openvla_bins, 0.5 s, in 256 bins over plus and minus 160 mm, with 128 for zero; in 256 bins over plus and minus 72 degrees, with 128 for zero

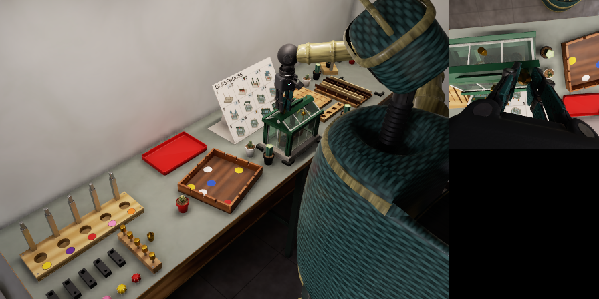R 251 -187 1656, 0 79 62, -91 26 -33, 23. Base. Camera 1134, 0 -79 -62

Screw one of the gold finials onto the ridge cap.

128 128 128 128 206 190 0 128 128 128
